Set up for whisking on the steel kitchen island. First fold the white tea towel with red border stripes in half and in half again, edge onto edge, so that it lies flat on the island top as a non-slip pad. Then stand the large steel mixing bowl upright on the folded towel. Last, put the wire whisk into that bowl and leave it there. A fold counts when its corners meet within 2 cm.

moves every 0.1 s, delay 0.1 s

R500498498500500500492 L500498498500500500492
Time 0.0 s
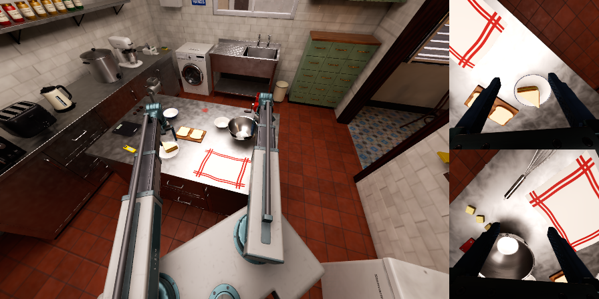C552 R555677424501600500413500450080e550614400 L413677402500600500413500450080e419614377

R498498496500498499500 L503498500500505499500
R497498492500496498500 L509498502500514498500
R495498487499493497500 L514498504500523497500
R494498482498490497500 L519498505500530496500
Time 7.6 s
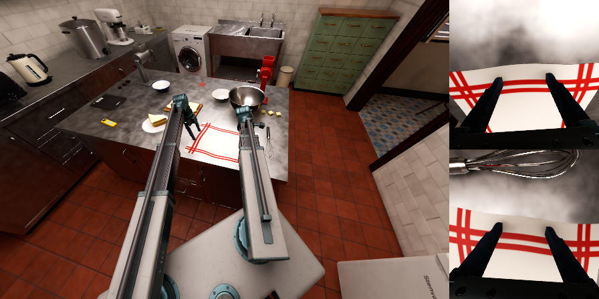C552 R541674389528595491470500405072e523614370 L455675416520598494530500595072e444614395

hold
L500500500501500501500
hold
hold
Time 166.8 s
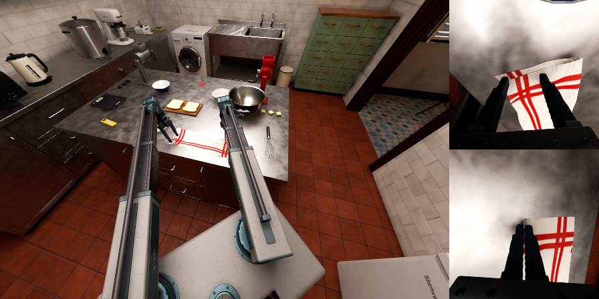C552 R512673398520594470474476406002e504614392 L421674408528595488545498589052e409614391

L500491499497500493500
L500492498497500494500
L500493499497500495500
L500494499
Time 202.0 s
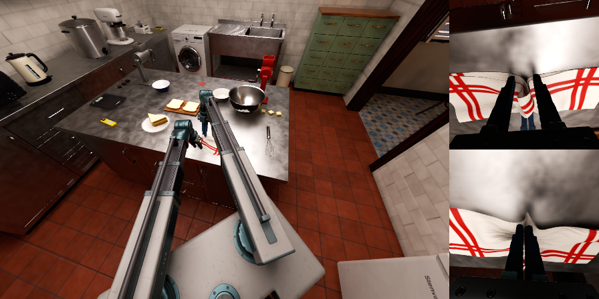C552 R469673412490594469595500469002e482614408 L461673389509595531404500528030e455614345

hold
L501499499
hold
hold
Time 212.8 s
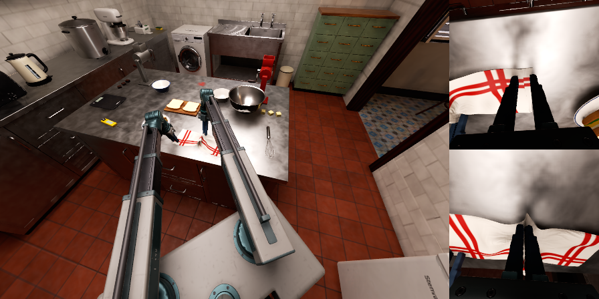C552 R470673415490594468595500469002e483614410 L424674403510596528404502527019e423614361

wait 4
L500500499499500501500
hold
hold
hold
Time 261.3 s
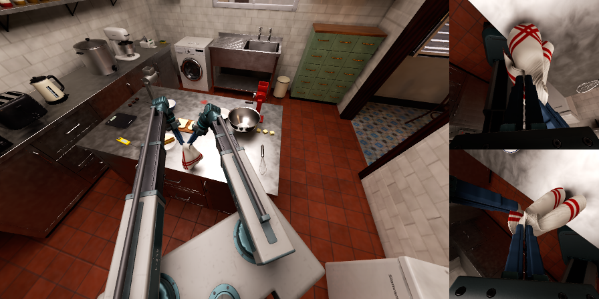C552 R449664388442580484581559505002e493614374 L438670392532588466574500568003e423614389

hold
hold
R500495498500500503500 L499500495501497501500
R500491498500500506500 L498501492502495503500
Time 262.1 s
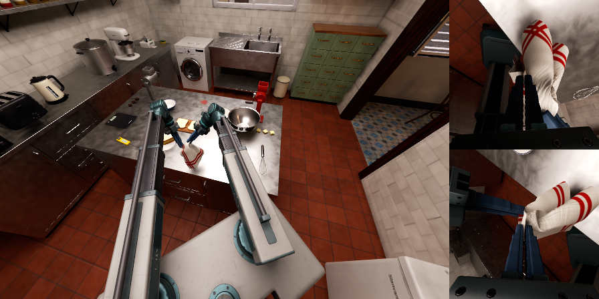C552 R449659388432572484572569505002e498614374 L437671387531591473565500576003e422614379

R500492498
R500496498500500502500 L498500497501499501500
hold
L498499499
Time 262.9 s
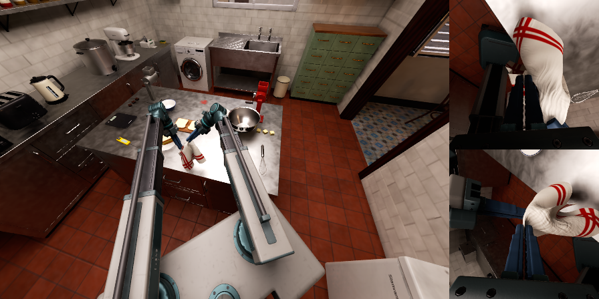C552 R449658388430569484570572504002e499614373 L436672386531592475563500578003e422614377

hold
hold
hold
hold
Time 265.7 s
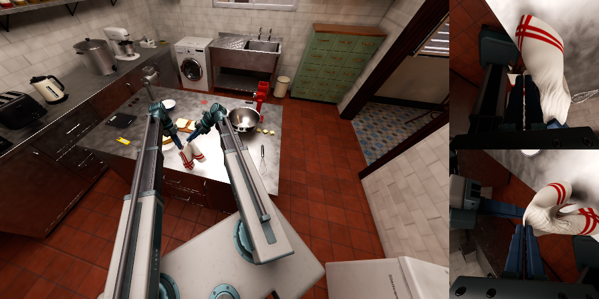C552 R449658388430570485570571504002e499614372 L436672386531592475563500578003e422614376

R503511484498516491500 L488499486499496502500
R502514482496520489500 L487499484499495503500
R501515481495521488500 L489499483498495503500
R500514481494521488500 L490499484498495502500
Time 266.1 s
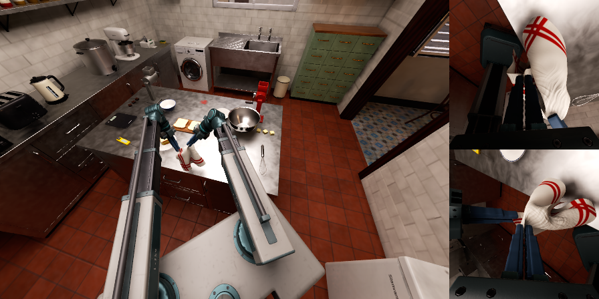C552 R450663382438578498577561482002e496614357 L432672380530592475558503582003e419614370

R499513482493521489500 L491499485498494502500
R499511482492521490500 L492499485498494502500
R499510482492521490500 L493499485498495502500
R498509482491521491500 L493499486498495502500
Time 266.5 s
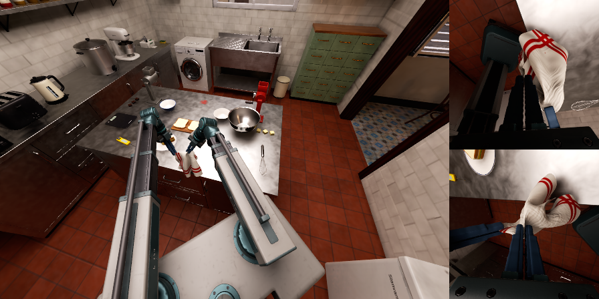C552 R449669375451587507575546453002e489614347 L428672374530592475550507586003e416614364

R497508483490521492500 L493498486498494502500
R498507483489521493500 L494498486498495501500
R498506483489521493500 L495498487498495501500
R498504483489521494500 L495499487498495502500
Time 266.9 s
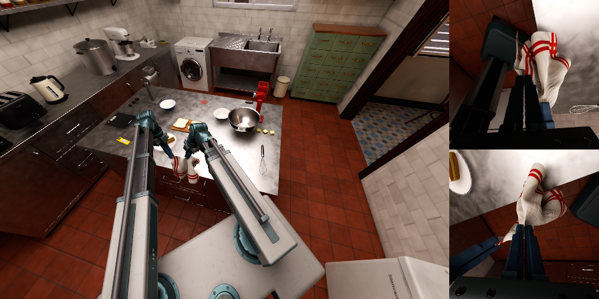C552 R448672368463593506560529426002e482614342 L426672369530592475543510590003e414614359

R498503484488522496500 L495499488498495502500
R498502485488521497500 L496498488498495501500
R498501485488521498500 L496498489498494501500
R497499485487521499500 L496498489498494501500
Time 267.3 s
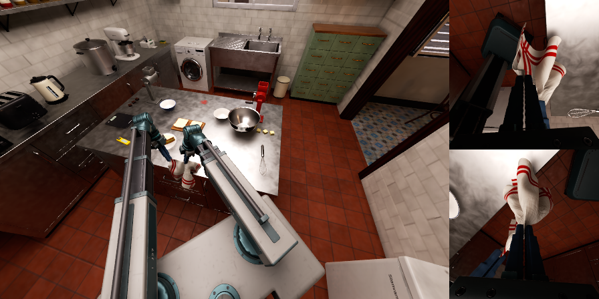C552 R446674362470595501534512407002e478614340 L424672364530592474536514592003e413614355

R498498486487521500500 L496498490498495501500
R499497487488521500500 L496498491498495501500
R499496487488521502500 L497498491498495501500
R499494488489520503500 L497498492498495501500
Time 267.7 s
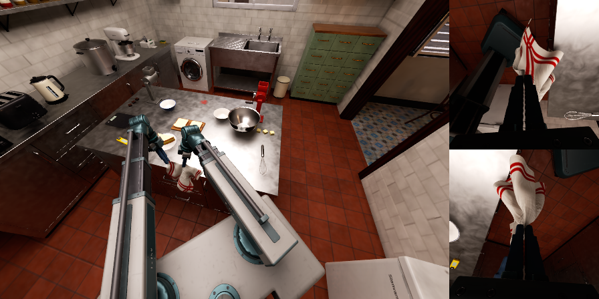C552 R445673356468594492499492400002e479614339 L422671359531591474527518595003e411614352

R500495491491516503500 L498498494499496501500
R500496494493512502500 L498499496499497501500
R500497497 L499499498
R501498498499502500500
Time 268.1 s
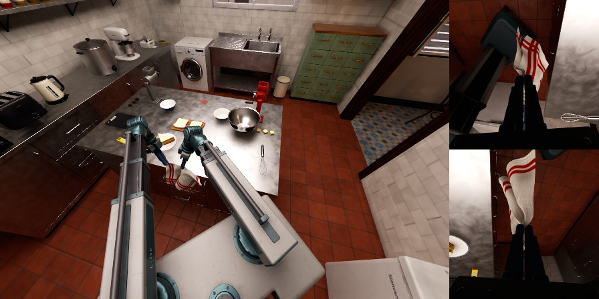C552 R444672353463592489481481404002e481614339 L421671358531591474522520595003e410614350

hold
hold
hold
hold
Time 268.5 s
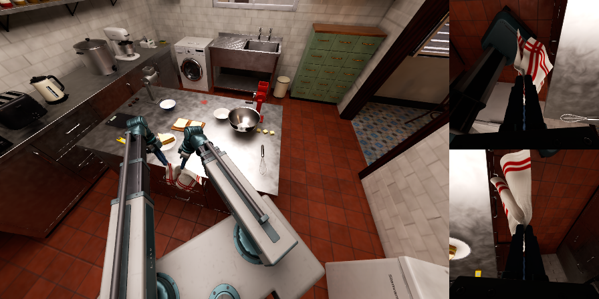C552 R444672353463592489480481404002e481614339 L421671358531591474522520595003e410614350

hold
hold
hold
hold
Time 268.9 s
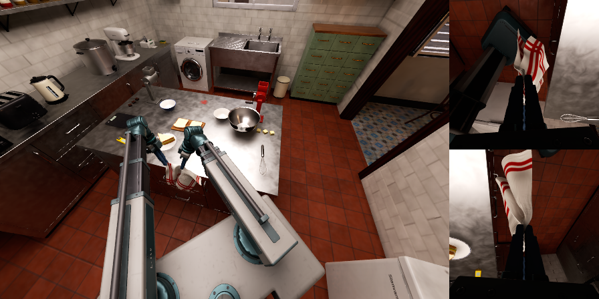C552 R444672353463592489480481404002e481614339 L421671358531591474522520595003e410614350

hold
hold
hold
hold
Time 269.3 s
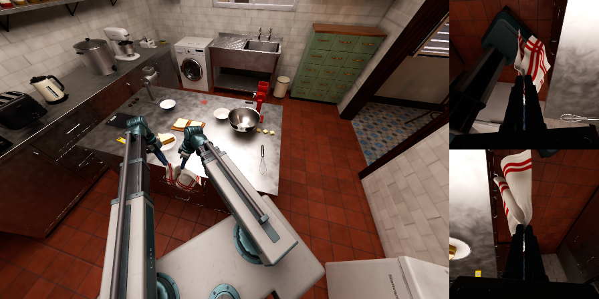C552 R444672353463592489480481404002e481614339 L421671358531591474522520595003e410614350

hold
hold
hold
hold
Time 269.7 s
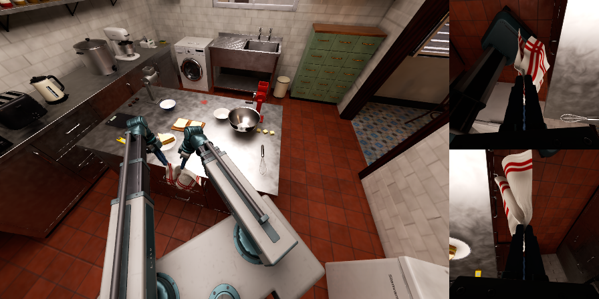C552 R444672353463592489480481404002e481614339 L421671358531591474522520595003e410614350

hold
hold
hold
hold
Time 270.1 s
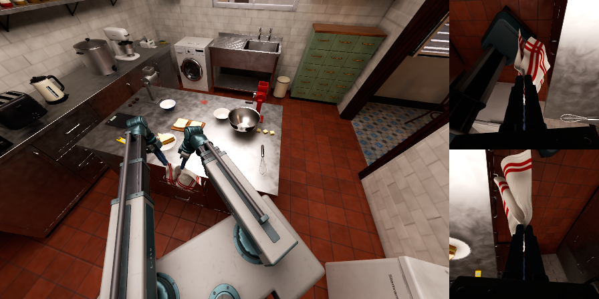C552 R444672353463592489480481404002e481614339 L421671358531591474522520595003e410614350

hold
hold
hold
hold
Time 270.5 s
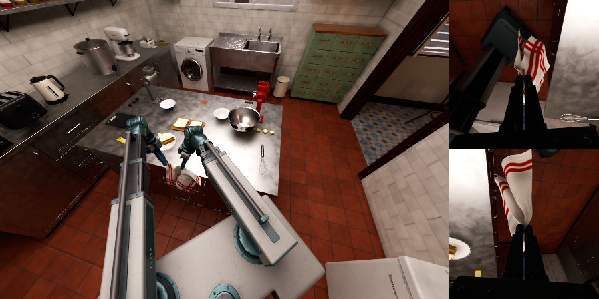C552 R444672353463592489480481404002e481614339 L421671358531591474522520595003e410614350

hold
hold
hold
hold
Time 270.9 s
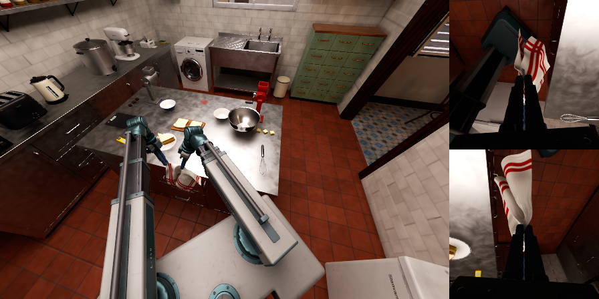C552 R444672353463592489480481404002e481614339 L421671358531591474522520595003e410614350

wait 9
R503496510501494504500 L503497509501500498500
R506492522502488508500 L506496519502499495500
R509489533504484512500 L509495527503499493500
R510486537505481515500 L511494531504499492500
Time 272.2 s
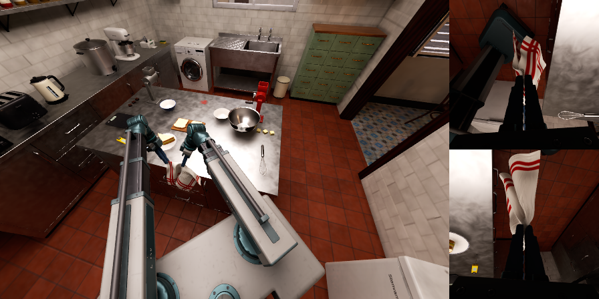C552 R446670360457589486493481402002e486614348 L423671363536590476523517596003e409614356

R510483536506480516500 L512492531504499491500
R509482533508481517500 L512492528504499491500
R509481530510483517500 L512491525504499492500
R508479527511484518500 L512490522504499492500
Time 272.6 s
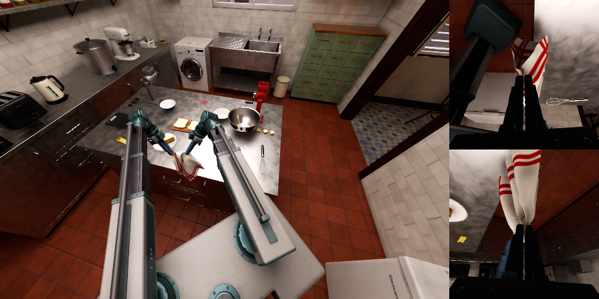C552 R449663375441579480524493403002e495614365 L428668376547586481523509597003e407614365

R507478524512484518500 L512490519503499492500
R506479520512485517500 L512490517503500492500
R504481515510489515500 L510491513503500493500
R503485510508493511500 L508493508502500495540
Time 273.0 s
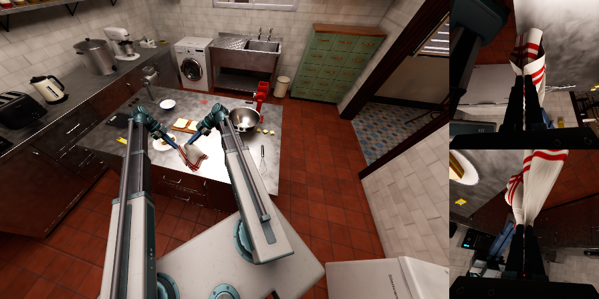C552 R452655385428566477544518412002e503614375 L433665384557581485523502597003e405614370

R502491504505496506500 L504496503501500497540
L502498501501500499540
L500498499501500500540
L500498499500500500540
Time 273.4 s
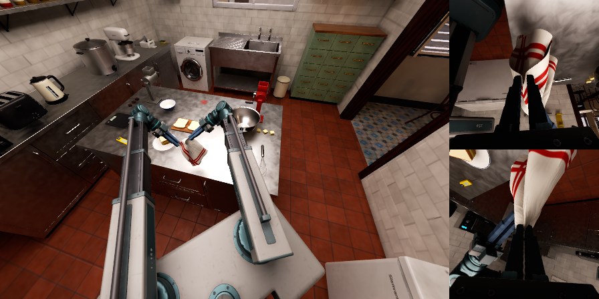C552 R453653387424561477547526416002e505614377 L434664386560579486523500597023e405614371

L500498499500500500540
hold
hold
hold
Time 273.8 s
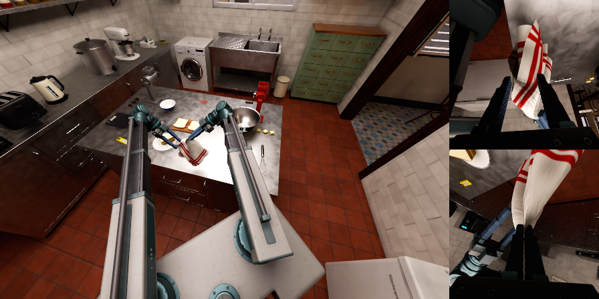C552 R453653387424561477547526415002e505614377 L434664386560579486523500597056e405614371

hold
hold
hold
hold
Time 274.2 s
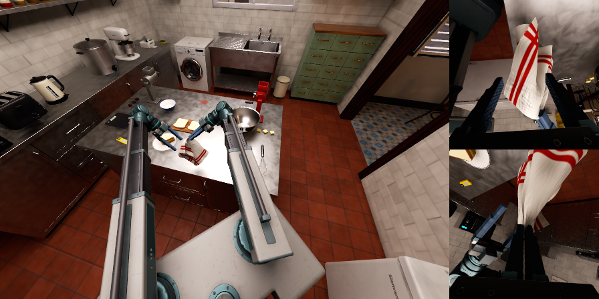C552 R453653387424561477547526415002e505614377 L434664386560579486523500597071e405614371

hold
R500497499501500501500 L499498500
R501492503504497505500 L495498505
R503486507508494509500 L489498512
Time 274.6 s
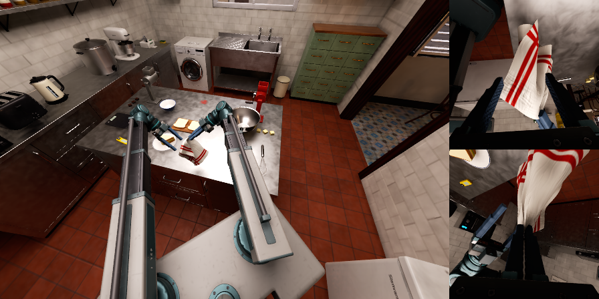C552 R453652387424560477547528416002e506614377 L434664386560579486523500597071e404614372

R503481511513492514500 L484499519
R503476511517491517500 L481499522
R503473509519491518500 L481498521
R503472508520492518500 L483498519
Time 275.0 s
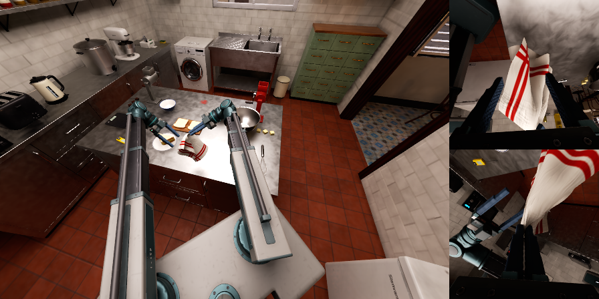C552 R454644392415548478548554431002e511614381 L427664395560579486523500597071e397614381

R502472506520494518500 L485498517
R502472504520495517500 L487498515
R501472502521496517500 L488498512
R500472501521497516500 L490498510
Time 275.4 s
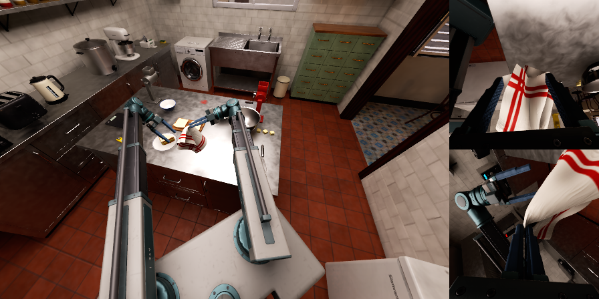C552 R455633395406530482535582455002e516614381 L421664403560579486523500597071e392614388

R500477500518498513500 L494498506
R501483499513499509500 L497498503
R501489499507500505500
hold
